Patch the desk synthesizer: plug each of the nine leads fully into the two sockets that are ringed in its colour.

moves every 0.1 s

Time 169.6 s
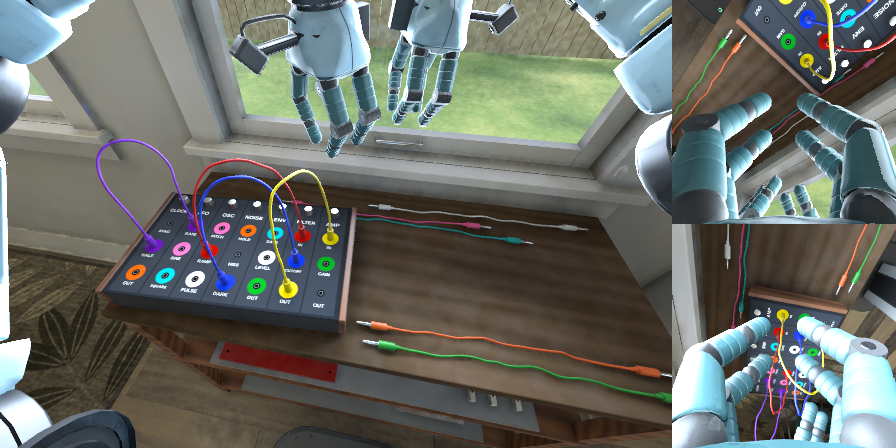C549 R524548347489599499508500400021t519482631i519519631m481518631r481482631e561525287 L498548330508599506443500582020t519518631i519482631m481481631r481519631e422517302

B505449500
B504456500
B503463499
B502470499
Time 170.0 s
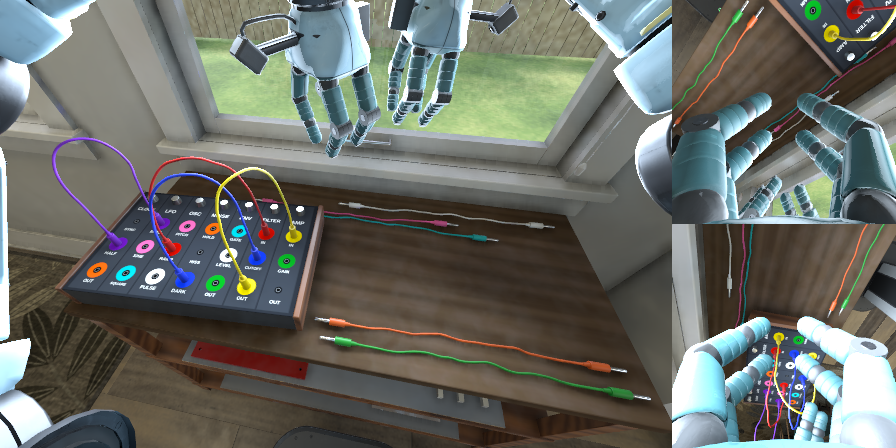C549 R524548347489599499508500400021t519482631i519519631m481518631r481482631e562525287 L498548330508599506443500582020t519518631i519482631m481481631r481519631e423517302

B502477500
B501486500
B501494500
hold
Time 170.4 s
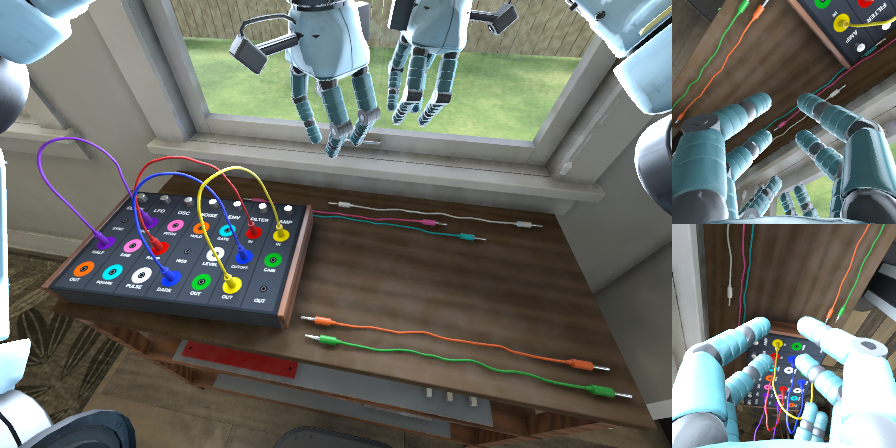C548 R524548347489599499508500400021t519482631i519519631m481518631r481482631e564525287 L498548330508599506443500582020t519518631i519482631m481481631r481519631e425518302

hold
hold
hold
hold
